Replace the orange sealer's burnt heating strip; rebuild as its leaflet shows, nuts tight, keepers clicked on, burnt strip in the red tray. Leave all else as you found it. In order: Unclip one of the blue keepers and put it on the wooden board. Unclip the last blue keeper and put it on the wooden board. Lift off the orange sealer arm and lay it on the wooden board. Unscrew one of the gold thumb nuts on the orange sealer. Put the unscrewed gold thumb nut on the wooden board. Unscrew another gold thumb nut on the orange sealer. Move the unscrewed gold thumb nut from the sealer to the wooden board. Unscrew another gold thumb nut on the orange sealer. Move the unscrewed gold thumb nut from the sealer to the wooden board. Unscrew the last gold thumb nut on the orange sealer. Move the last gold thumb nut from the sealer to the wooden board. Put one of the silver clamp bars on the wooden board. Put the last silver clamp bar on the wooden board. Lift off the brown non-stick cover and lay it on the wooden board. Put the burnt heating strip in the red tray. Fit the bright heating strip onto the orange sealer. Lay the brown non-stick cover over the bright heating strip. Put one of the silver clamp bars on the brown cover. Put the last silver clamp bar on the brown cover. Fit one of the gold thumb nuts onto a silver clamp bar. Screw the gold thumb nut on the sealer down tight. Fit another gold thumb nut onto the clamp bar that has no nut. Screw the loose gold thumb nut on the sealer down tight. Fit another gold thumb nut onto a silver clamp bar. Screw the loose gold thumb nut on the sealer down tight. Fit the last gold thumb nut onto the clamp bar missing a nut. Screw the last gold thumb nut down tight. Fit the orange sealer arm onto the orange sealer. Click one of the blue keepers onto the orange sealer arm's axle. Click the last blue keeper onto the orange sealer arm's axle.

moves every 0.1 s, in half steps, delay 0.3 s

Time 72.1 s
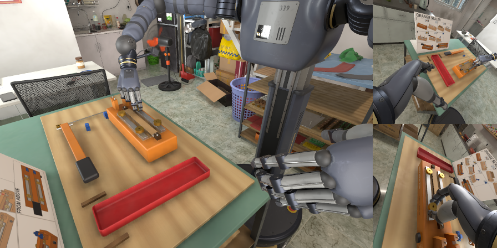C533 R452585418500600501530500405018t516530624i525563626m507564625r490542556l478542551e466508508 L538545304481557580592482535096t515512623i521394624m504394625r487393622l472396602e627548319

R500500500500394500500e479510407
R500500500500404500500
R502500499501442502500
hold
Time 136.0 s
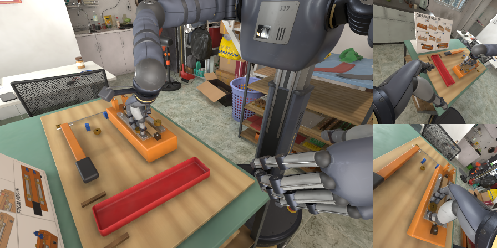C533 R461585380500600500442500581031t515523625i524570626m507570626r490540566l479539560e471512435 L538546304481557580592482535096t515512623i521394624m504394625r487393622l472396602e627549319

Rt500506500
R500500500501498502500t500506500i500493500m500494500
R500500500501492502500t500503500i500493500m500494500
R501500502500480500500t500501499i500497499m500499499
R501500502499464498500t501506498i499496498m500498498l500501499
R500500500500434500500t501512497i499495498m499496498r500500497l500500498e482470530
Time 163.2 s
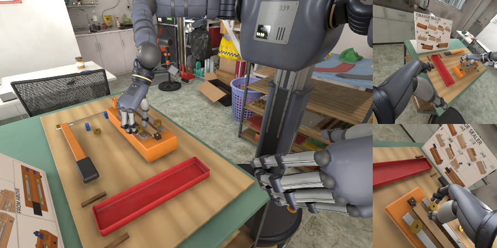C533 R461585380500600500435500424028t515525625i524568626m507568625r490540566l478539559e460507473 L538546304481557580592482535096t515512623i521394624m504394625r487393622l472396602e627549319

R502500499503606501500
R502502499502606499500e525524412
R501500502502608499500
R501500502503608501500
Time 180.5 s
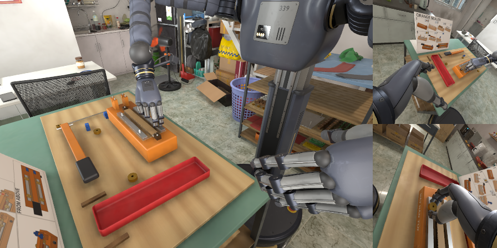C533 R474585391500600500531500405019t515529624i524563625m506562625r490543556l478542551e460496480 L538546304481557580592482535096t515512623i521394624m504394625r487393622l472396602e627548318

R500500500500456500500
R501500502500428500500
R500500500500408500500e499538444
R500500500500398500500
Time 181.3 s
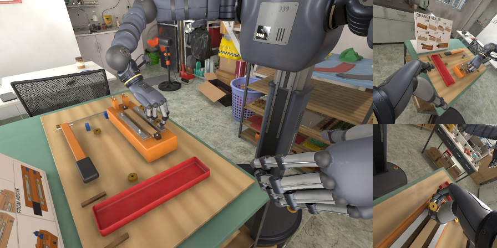C533 R474585391500600500595500468019t515529624i524563625m506563625r490543556l478542551e460511465 L538546304481557580592482535096t515512623i521394624m504394625r487393622l472396602e627548318

Rt501512497m500496498 L501498502
Rt500510498m500497499
hold
Rt500505499i499497499m500499499
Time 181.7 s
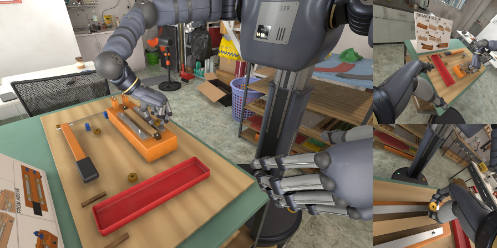C533 R474585390501600500598499517019t515529624i524563625m506562625r490543556l478542551e463512455 L538546304481557580592482535096t515512623i521394624m504394625r487393622l472396602e627548318

R501500502499504503500t500501500i500499500m500499500
R501500502499526503500t500499500i500501500m500501500
R499500503500566500500t500498500i500503500m500503500e487496559
R498502501499596498500t501497500i500504500m500504500
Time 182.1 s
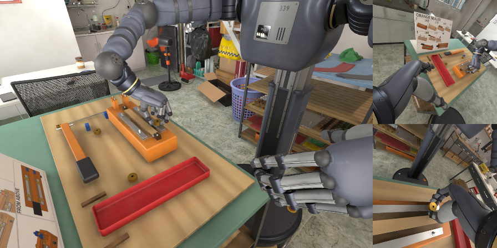C533 R474585390501600500599499517019t515528625i524563625m506563625r490543556l478542551e462512455 L538546304481557580592482535096t515512623i521394624m504394625r487393622l472396602e627548318

R498500501500606500500e489484593
R501498502500604500500i500502500m500503500r500500501l500500501
R501498502497596499500r500500503l500499504e499464569 Le501500502
R500498500498586501500r500499503l500499503
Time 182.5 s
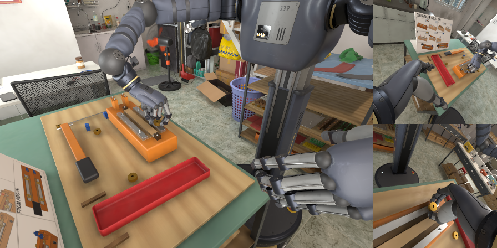C533 R474586391500600501593500463026t515525625i524567625m506566626r490543556l478542551e460510471 L538546304481557580592482535096t515512623i521394624m504394625r487393622l472396602e627548318

R502498499500562500500r500498507l501498505
R502500499497536499500t500501500l500500503
R500500500498524501500r500500504l500500503
R500500500500522500500r500500502l500500502
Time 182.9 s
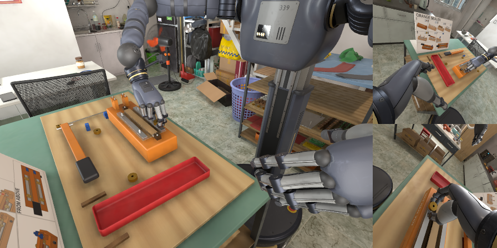C533 R474585391500600501549501413029t515524625i524568625m506568626r490542559l478541554e460502481 L538546304481557580592482535096t515512623i521394624m504394625r487393622l472396602e627548318

R500500500500522500500r500500502e504464486
R500500500500522500500
R500498500500522500500l501500501
R500500500500524500500
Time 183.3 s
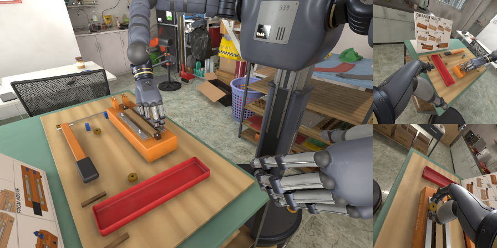C533 R474585391500600500530500405028t515525625i524568625m506569626r490541565l478540558e461495480 L538546304481557580592482535096t515512623i521394624m504394625r487393622l472396602e627548318

R500500500500524500500e512450464
R505500502502526499500l500499501
R503500501502534499500
R496500502500540500500
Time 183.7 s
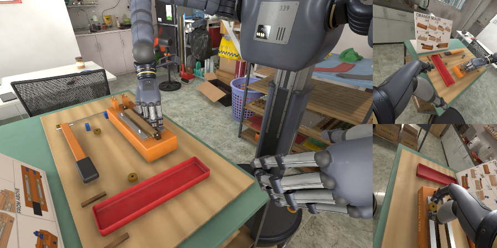C533 R474585391500600500513500401028t515525625i524568625m506569626r490541566l479540559e463485474 L538546304481557580592482535096t515512623i521394624m504394625r487393622l472396602e627548318

R495498503498540501500
R497498499498540501500
R501500497501550502500
R501500497503574501500e496540480
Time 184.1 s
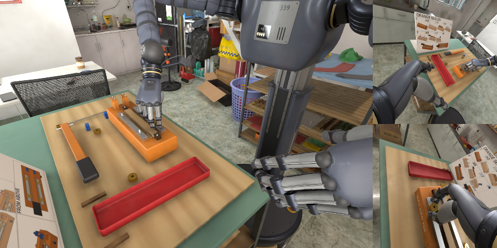C533 R474585391501600500487501401028t515525625i524568625m506569626r490541566l479539560e461496482 L538546304481557580592482535096t515512623i521394624m504394625r487393622l472396602e627548318

R500500500500596500500e497536449
R500500500500606500500
R502500499500606500500e503524405
R502502499501606502500
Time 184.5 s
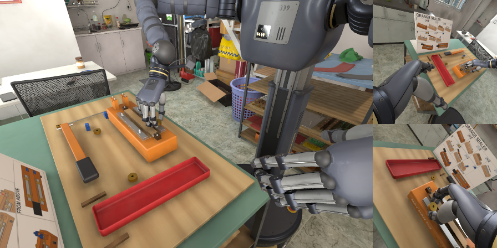C533 R474585391501600501442501418028t515525625i524568625m506569626r490541566l479539560e460505478 L538546304481557580592482535096t515512623i521394624m504394625r487393622l472396602e627549318

R502500499503606501500e517520402
R503502501502606499500e523520408
R502502499503606501500e523520421
R503502501504606498500e525500428
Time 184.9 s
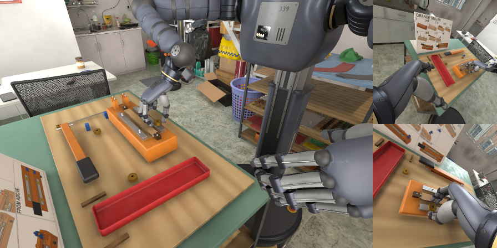C533 R474585391500600499401500486028t515525625i524568625m506569626r490541566l479539560e462511459 L538546304481557580592482535096t515512623i521394624m504394625r487393622l472396602e627548318

R503500501504596498500e523470438
R502498499502568499500e518466454
R502496499500540500500e511478474
hold
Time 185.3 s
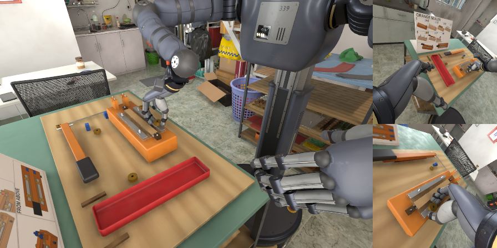C533 R474585391500600499421501561028t515525625i524568625m506569626r490541566l479539560e467510443 L538546304481557580592482535096t515512623i521394624m504394625r487393622l472396602e627549318

R498500501500504500500
hold
hold
hold
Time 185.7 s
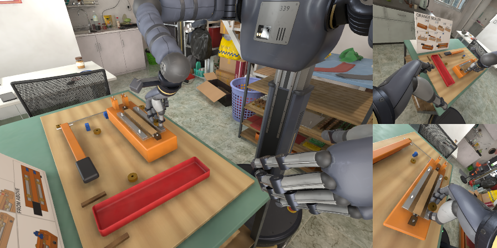C533 R474585391500600500440500580028t515525625i524568625m506569626r490541566l479539560e468508440 L538546304481557580592482535096t515512623i521394624m504394625r487393622l472396602e627548318

Rt500504500i500497500m500497500
R500500500500498500500t500506500i500495500m500495500
R500500500500496500500t500506500i500495500m500495500
R500500500500494500500t500501500i499494500m500494500
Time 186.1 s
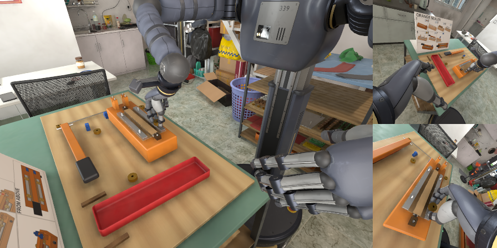C533 R474585391500600500440500580028t515525625i524568625m506568626r490541566l479539560e468508440 L538546304481557580592482535096t515512623i521394624m504394625r487393622l472396602e627549318

R498500501500482500500t500503499i499499500m500499499
R498500501500462500500t500508498i499497499m500497498r500500499l500500499
R500500500500432500500t500514496i499496498m500496498r500500497l501500497e491474521
R501500502500408500500t500516496i499494498m500494498
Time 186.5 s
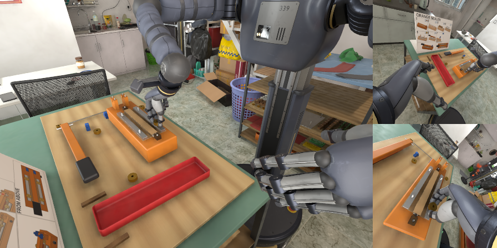C533 R474585391500600500436500577020t516528625i524563626m506564626r490541566l479539560e468507440 L538546304481557580592482535096t515512623i521394624m504394625r487393622l472396602e627548318

R499498503500398500500r500500497l501501497e482462551
R499498503500396500500r500500497l501500497
R498500501500394500500l500500498e481468574
R497500504499394498500t499514496r499500497l500500498e479484596
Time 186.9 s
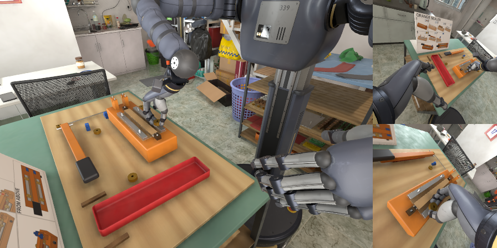C533 R474585390500600500405500530018t516530625i523563625m506564625r490540563l479539557e465501448 L538546304481557580592482535096t515512623i521394624m504394625r487393622l472396602e627548318

R497500504499394498500e481508608
R498500501497394499500r500501497l500501498e487512610
R498500501497394499500
R498500501498400501500
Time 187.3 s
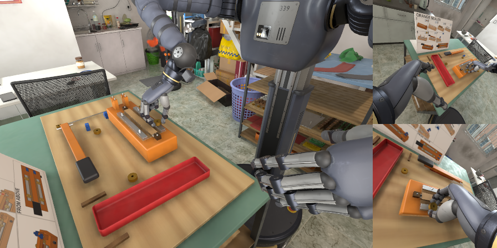C533 R474585391501600501412501452018t516530625i523563625m506564625r490540560l479539554e461497467 L538546304481557580592482535096t515512623i521394624m504394625r487393622l472396602e627548318

R497500499498432501500r500501498l500501498
R497500499499464498500
R497500499499478498500
R497500499499480498500r499501499l500501500
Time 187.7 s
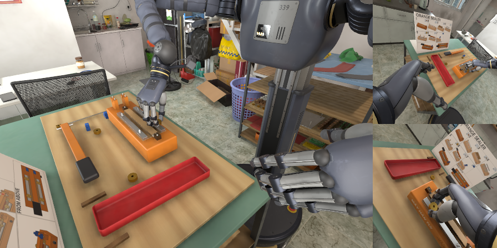C533 R475585391499600500470500405018t516530625i523563625m506564625r490541558l479540553e461494479 L538546304481557580592482535096t515512623i521394624m504394625r487393622l472396602e627548318

R497500499499480498500
R499500498500480500500
R497500499500478500500
R497500499500478500500e510470472
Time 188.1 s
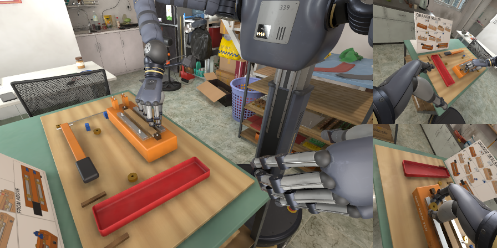C533 R475585391500600500488500401018t516530625i523563625m506564625r490542556l478542551e462488477 L538546304481557580592482535096t515512623i521394624m504394625r487393622l472396602e627548318

R497500499502480499500e505486488
R497500499500480500500e501500497
R496500497498478501500t498513496r500501500
R498500496500476500500e487542527
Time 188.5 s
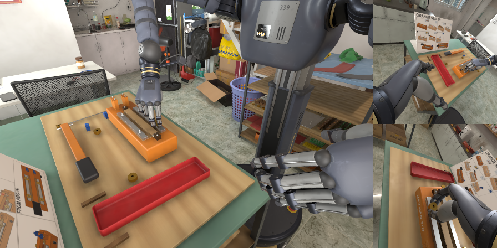C533 R474585391500600500505500400018t516530625i523563625m506564625r490543556l478542551e463483473 L538546304481557580592482535096t515512623i521394624m504394625r487393622l472396602e627548318

R499500498500474500500
R499500498500474500500
R499500498500474500500
R497500499500474500500
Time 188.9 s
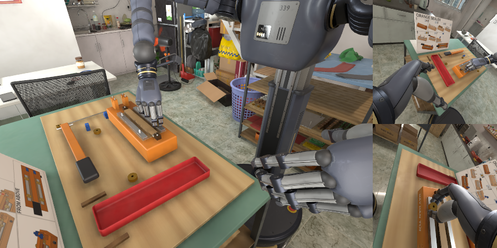C533 R474585391500600500522500402018t516530625i523563625m506563625r490543556l478542551e461490477 L538546304481557580592482535096t515512623i521394624m504394625r487393622l472396602e627548318

R497500499499476498500
R497500499499474498500
R497500499500452500500
R499500498500424500500
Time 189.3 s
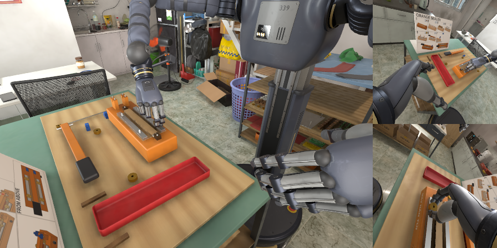C533 R474585391500600500541500409018t516530625i523563625m506564625r490543556l478542551e460500481 L538546304481557580592482535096t515512623i521394624m504394625r487393622l472396602e627548318

R499500498500406500500e499540439
R499500498502398499500t497514496
R501500497502394499500e509520404
R501500497500392500500
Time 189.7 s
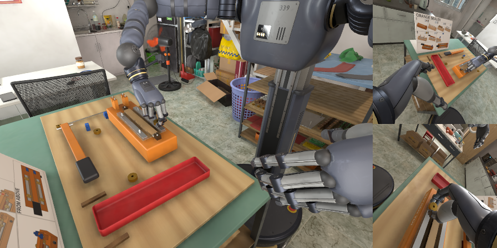C533 R474585391500600500576500435018t516530625i523563625m506564625r490543556l478542551e460509475 L538546304481557580592482535096t515512623i521394624m504394625r487393622l472396602e627549318

R501500497500416500500
R501500497502460499500
hold
hold
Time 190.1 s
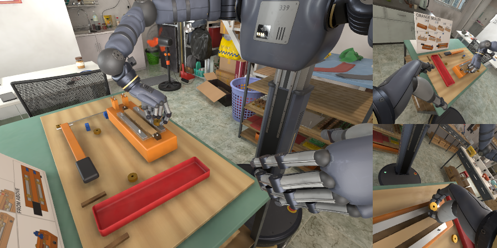C533 R474585391500600499600500508018t515530625i523563625m506564625r490543556l478542551e462512457 L538546304481557580592482535096t515512623i521394624m504394625r487393622l472396602e627548318

R500500500500500500500
hold
hold
hold
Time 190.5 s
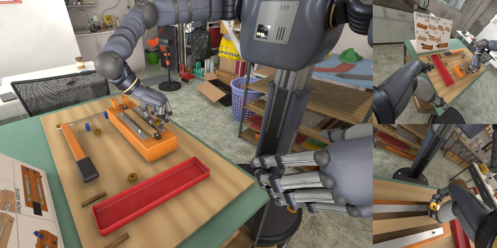C533 R474585391501600499598499517018t515530625i524563625m506564625r490543556l478542551e462513456 L538546304481557580592482535096t515512623i521394624m504394625r487393622l472396602e627548318

R502500499501504502500t498511497i500495499m500494498
R504500498503514501500t499505499i500498499m500498499
R504500498503550501500t500499500i500501500m500501500
R502500499501586502500t500498500i499502500m500502500e486490578
